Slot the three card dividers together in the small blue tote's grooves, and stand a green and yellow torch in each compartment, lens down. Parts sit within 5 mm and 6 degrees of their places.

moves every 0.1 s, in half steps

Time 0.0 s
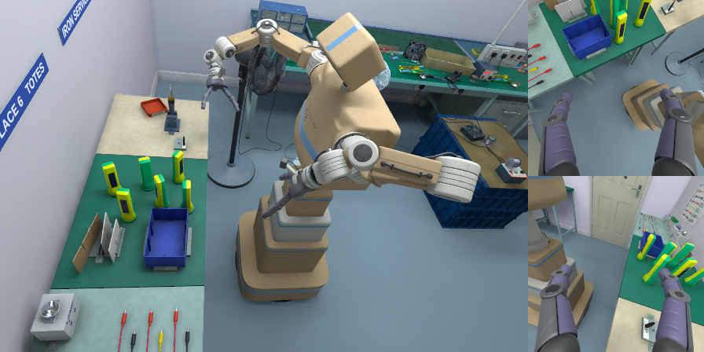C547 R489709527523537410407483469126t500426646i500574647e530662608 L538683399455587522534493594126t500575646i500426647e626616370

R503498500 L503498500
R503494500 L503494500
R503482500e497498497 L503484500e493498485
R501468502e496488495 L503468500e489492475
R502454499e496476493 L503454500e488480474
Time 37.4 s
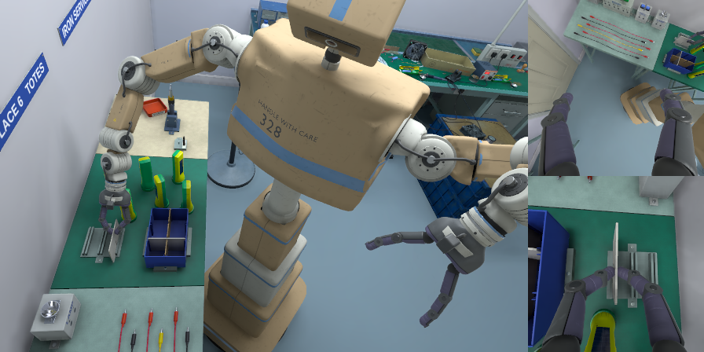C547 R416746395498586449400493493000t500491646i500508647e430643466 L580625312454587481452493587126t500575646i500426647e665573345

Rt500514492i500478487
Rt500522486i500466476
Rt500524485i500466475
R501494502i500466476
R501480502
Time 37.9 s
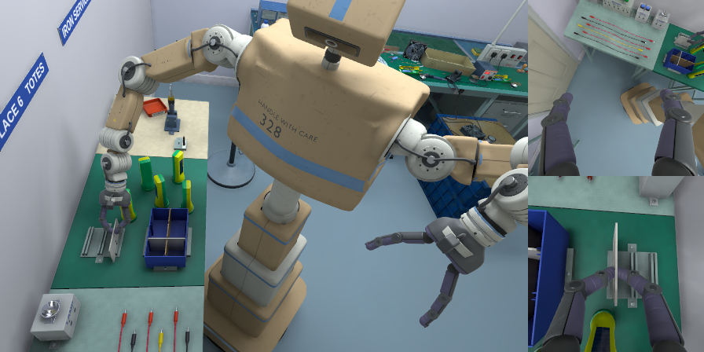C547 R416746395498586449400493493000t500493645i500506646e430643466 L580625312454587481452493587126t500575646i500426647e665573345

R501462502
R501442502
R501428502500498500500
R501428502500488500500
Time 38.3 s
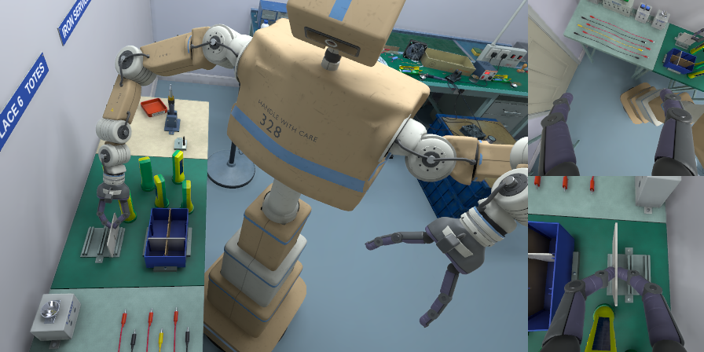C547 R416736395498586449401493493000t500493645i500506646e428637470 L580625312454587481452493587126t500575646i500426647e665573345

R500436500500478500500
R500448500501468502500
R501452502503464500500
R510458505503462500500
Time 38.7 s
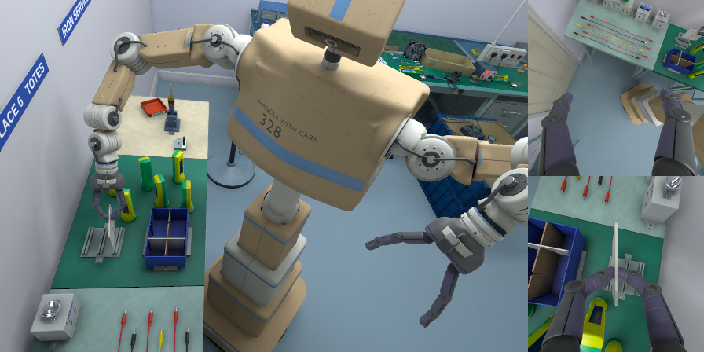C547 R416724394507587451404492473000t500493645i500506646e425630472 L580625312454587481452493587126t500575646i500426647e665573345

R517464507502462499500
R522474507500460500500
R523486509501460502500
R530494511501462502500
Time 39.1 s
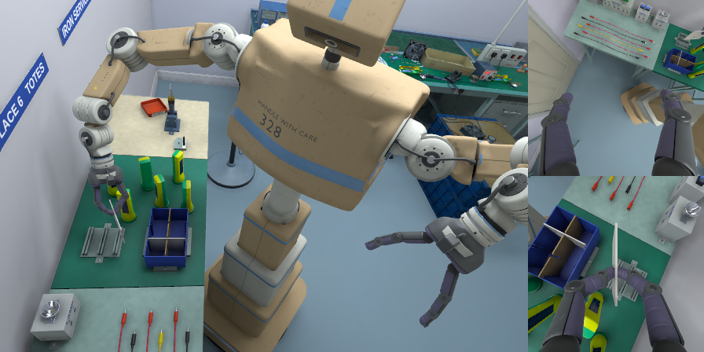C547 R419719396518587454414492450000t500493645i500506646e423627470 L580625312454587481452493587126t500575646i500426647e665573345

R536498511503462500500
R540500513503462500500
R543500513501460502500
R544498514501460502500e494496478
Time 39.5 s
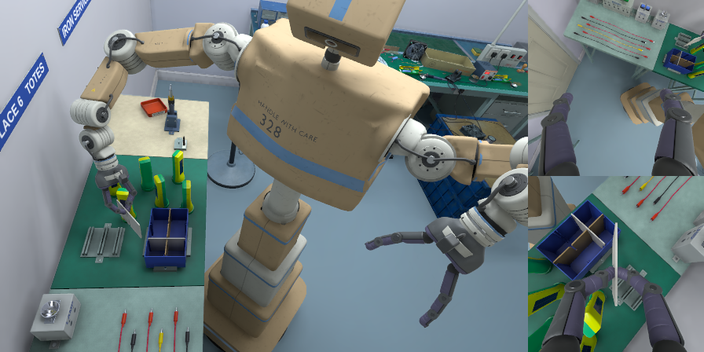C547 R428719398530588463433492426000t500493645i500506646e423627468 L580625312454587481452493587126t500575646i500426647e665573345

R543498513503462500500
R543498513503462500500
R546500513503460500500
R543500513501460502500
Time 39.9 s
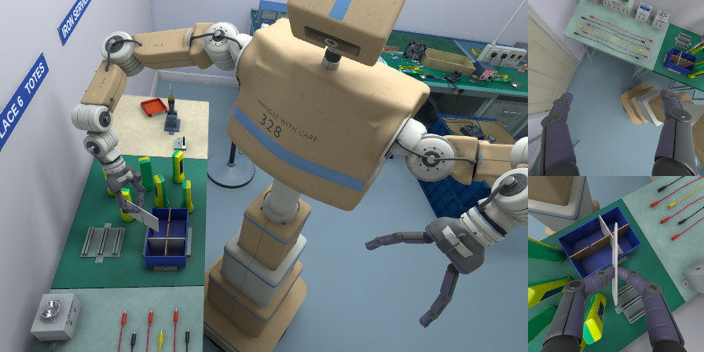C547 R437720401539589474456493410000t500493645i500506646e422627463 L580625312454587481452493587126t500575646i500426647e665573345

R540500513501462502500
R536500511501462502500
R532500509503462500500
R538502510503462500500
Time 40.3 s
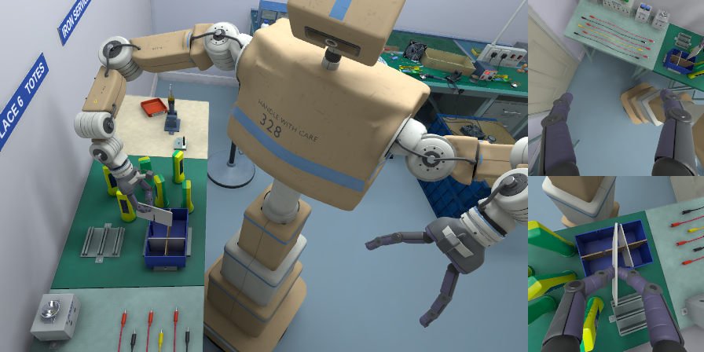C547 R443720403543589484478493403000t500493645i500506646e422628458 L580625312454587481452493587126t500575646i500426647e665573345

R545506512501464502500
R543508513501468502500
R537508512500472500500
R522504507500484500500
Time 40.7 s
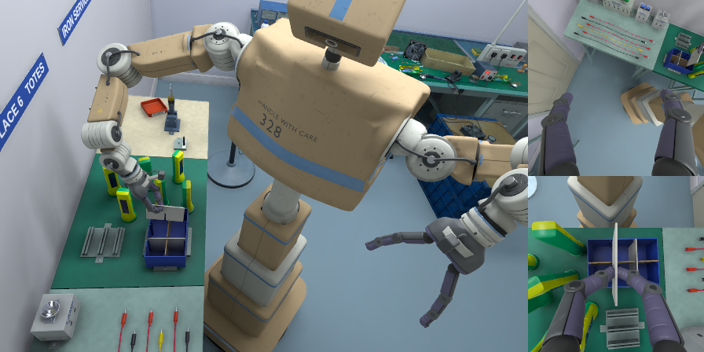C547 R452722406545589497505494400000t500493645i500506646e422630453 L581625312454587481452493587126t500575646i500426647e665573345

hold
hold
hold
hold
R501500502499500498500
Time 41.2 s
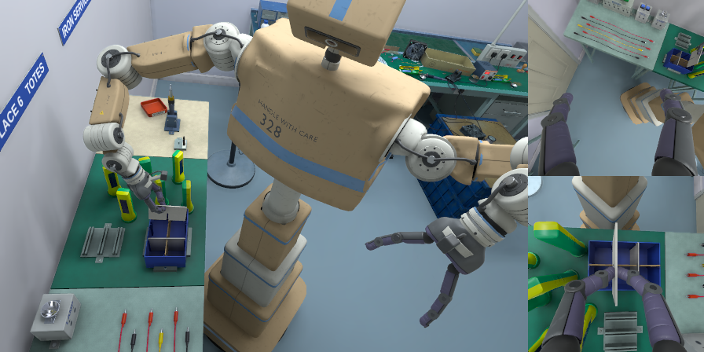C547 R453722406545589498507494400000t500493645i500506646e423630452 L580625312454587481452493587126t500575646i500426647e665573345

R501504502497500497500
R501512502496500498500
R501518502
R501520502
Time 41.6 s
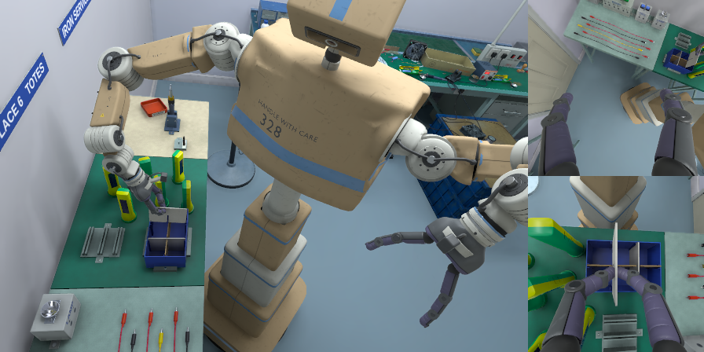C547 R453725406546589497507493401000t500493645i500506646e423631452 L581625312454587481452493587126t500575646i500426647e665573345

R501516502
R503510500
R504506502
R505508503
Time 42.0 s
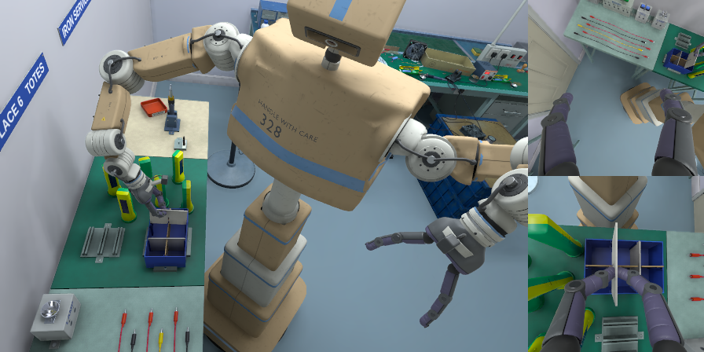C547 R454728406546589497507493401000t500493644i500506646e424633452 L581625312454587481452493587126t500575646i500426647e665573345

R503512503
R498516501500500494500
R494520502501500492500
R496526501
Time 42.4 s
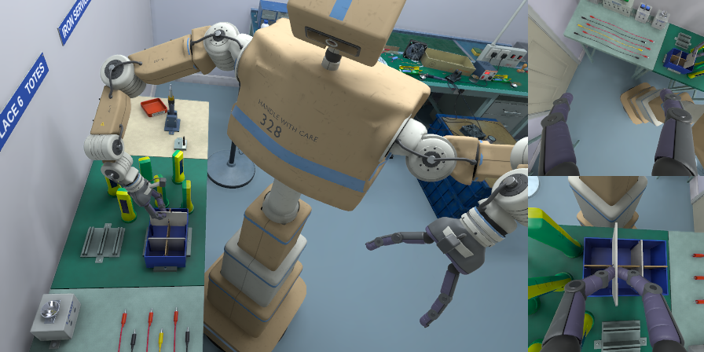C547 R453732406549587497507493401000t500493644i500506646e425635449 L581625312454587481452493587126t500575646i500426647e665573345

R498532501500500497500
R500536503
R501540502
R501542502
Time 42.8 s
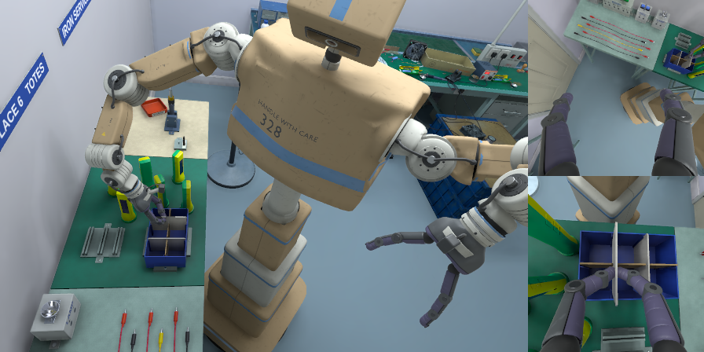C547 R453739406550586497507493400000t500493644i500506646e427639446 L581625312454587481452493587126t500575646i500426647e665573345

R501540502
R503536503500500500500
R503530503
R501522502
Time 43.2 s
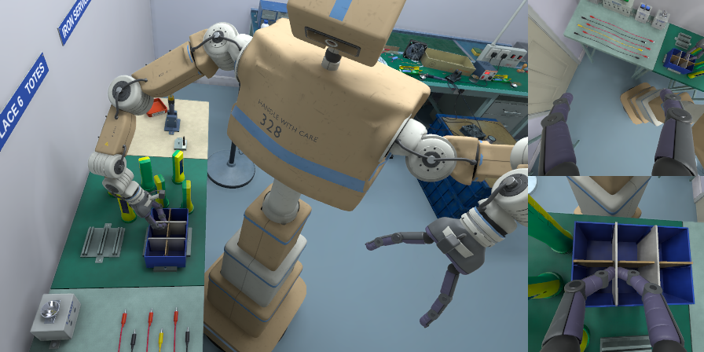C547 R453746406551586497507493400000t500493644i500506646e431644442 L581625312454587481452493587126t500575646i500426647e665573345

R501514502500500500500
R501510502
hold
hold
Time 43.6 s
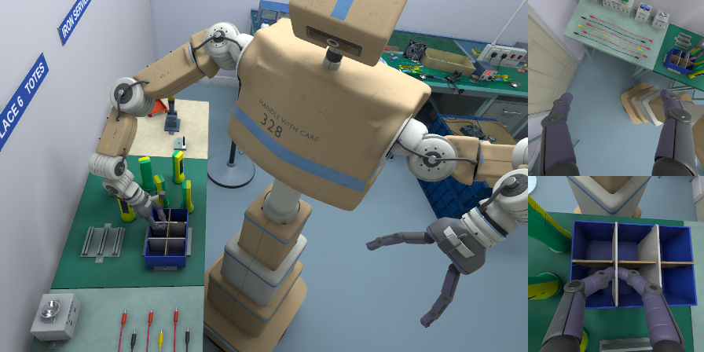C547 R453747406551586497507493400000t500493644i500505645e432644440 L581625312454587481452493587126t500575646i500426647e665573345

hold
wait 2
R501504502t500512494i500481490
R501500502t500500501i500499500
R501500502t500498500i500502500
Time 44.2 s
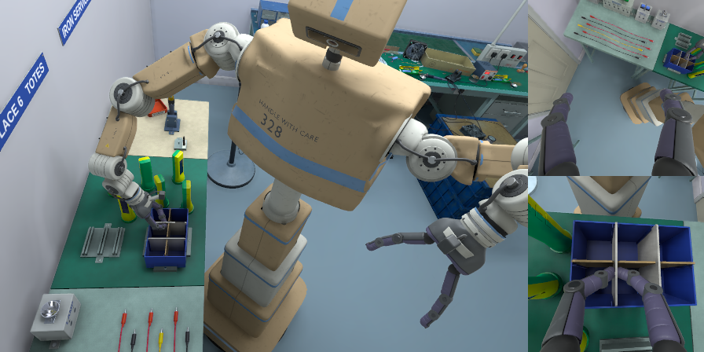C547 R453747406551586497507493400000t500493644i500506646e431644440 L581625312454587481452493587126t500575646i500426647e665573345

Rt500496500i500504500
Rt500494500i500507500
Rt500492501i500509501
Rt500496501i500506501
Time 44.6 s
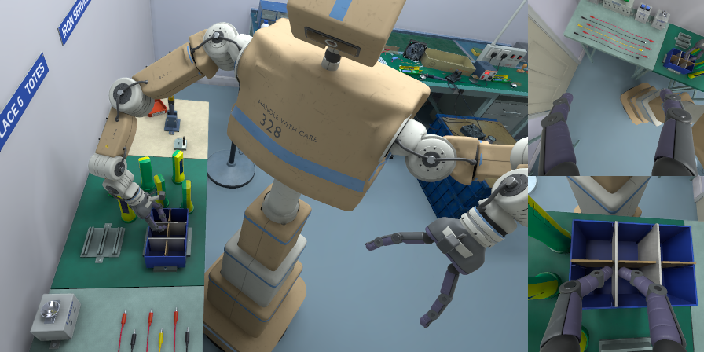C547 R453747406551586497507493400010t500486645i500512646e431645440 L581625312454587481452493587126t500575646i500426647e665573345

R501492502
R497474503
R491456502500502497500e479470513
R487440501501514492500
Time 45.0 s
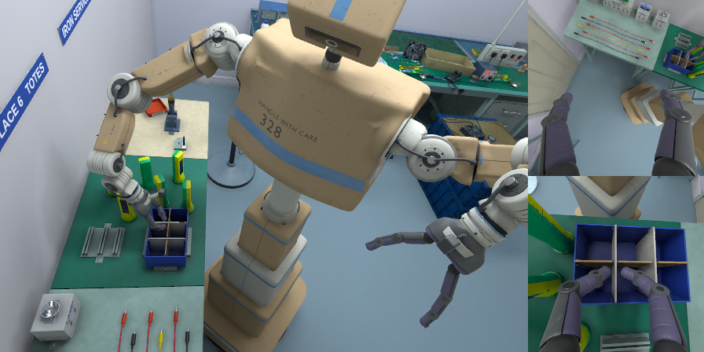C547 R453744406551586497507493400015t500484646i500515647e429642443 L581625312454587481452493587126t500575646i500426647e665573345

R489436496501526486500t500494500i500506500
R489440494500534482500t500488500i500512500
R493450492500534482500
R494452487500534482500
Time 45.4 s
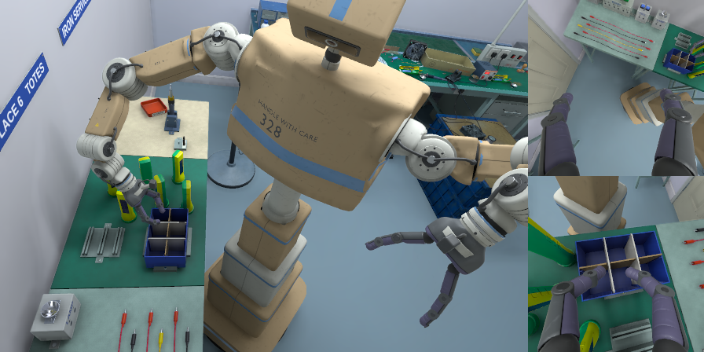C547 R450732404557581488487494401029t500476646i500522647e425637451 L581625312454587481452493587126t500575646i500426647e665573345

R493448482500536482500
R491444481500536482500
R491446481500534482500
R494456484500528484500
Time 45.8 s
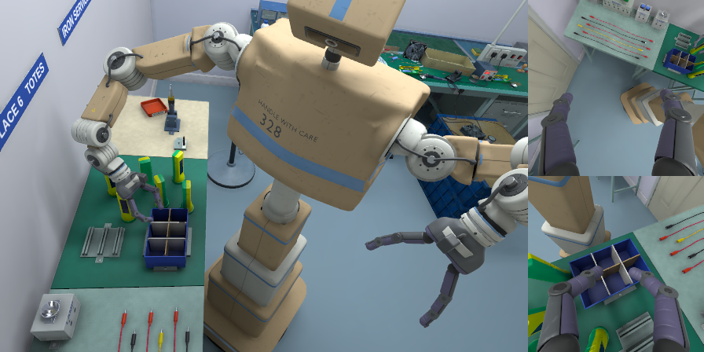C547 R449722400562574473462497407038t500472646i500527647e424634458 L580625312454587481452493587126t500575646i500426647e665573345

R496468490499520490500
R499480496500512494500
hold
hold
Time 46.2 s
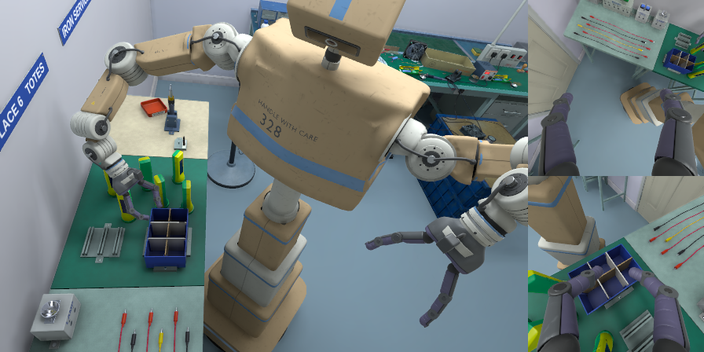C547 R448716397563570465451500413038t500472646i500527647e424633462 L580625312454587481452493587126t500575646i500426647e665573345

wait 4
R503498500
hold
hold
R503498503
hold
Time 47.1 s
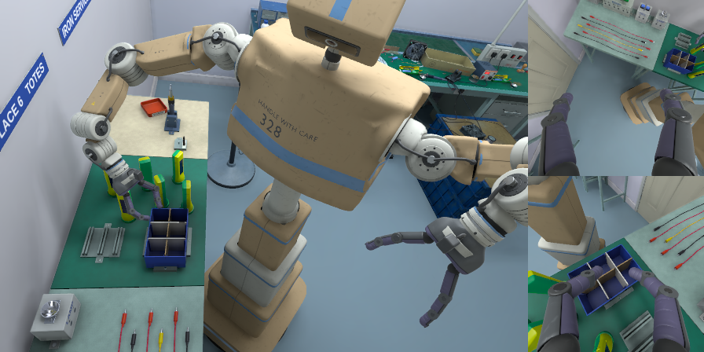C547 R448716397563570465451500413038t500472646i500527647e424633462 L580625312454587481452493587126t500575646i500426647e665573345

B500500499
R501498502 B498501492
B496502477
B492503460
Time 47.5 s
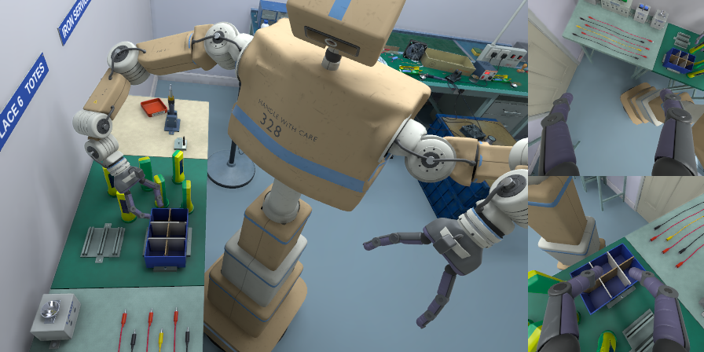C547 R448716399562570464450500414038t500472646i500527647e426633466 L579625312453587482453493588126t500575646i500426647e664573342

B490504446
B487504436
B486505430
B486505428
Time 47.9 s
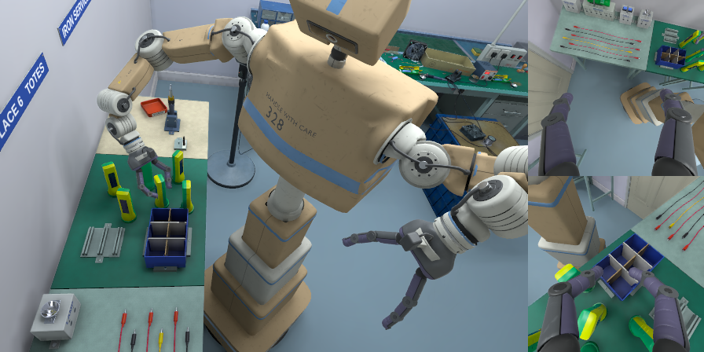C547 R451716422554570453435500424038t500472646i500527647e441633490 L564625312451587491470493595126t500575646i500426647e653573327

B487506430
B488505436
B490504448
B492502462
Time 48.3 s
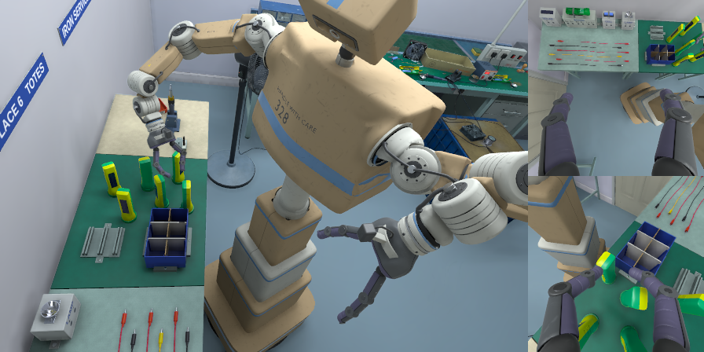C547 R458716442545570444422500437038t500472646i500527647e460633511 L549625314450587500488493599126t500575646i500426647e640572312

B496501479
hold
hold
hold
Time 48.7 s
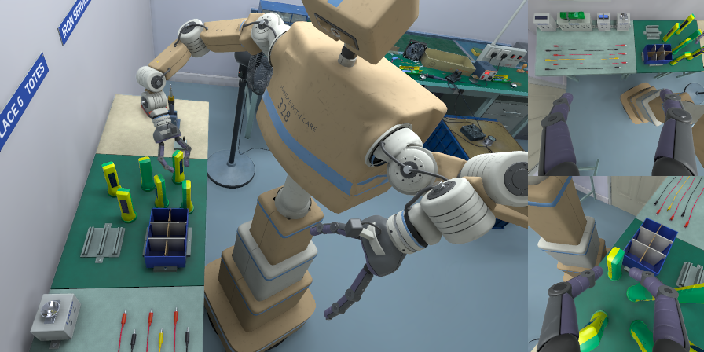C547 R460716447543570442420500440038t500472646i500527647e464633515 L546625315450587502492493599126t500575646i500426647e636572310

hold
R504496502498500501500
hold
hold
